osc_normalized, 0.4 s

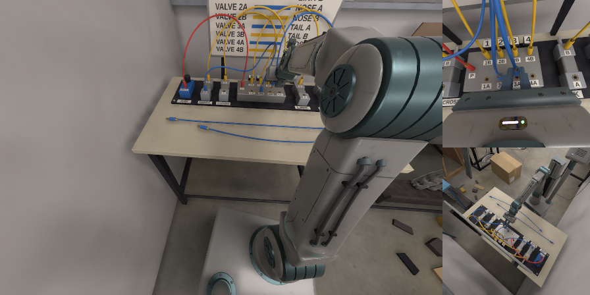R 675 90 108, 73 12 -68, 15 -99 0, 13. Base. Camera -4 168 454, 59 14 -79, 24 -97 0

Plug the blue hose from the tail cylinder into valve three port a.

[0.002, 0.003, -0.025, 0.003, -0.010, -0.005, 1.00, 0.000, 0.000, 0.000]
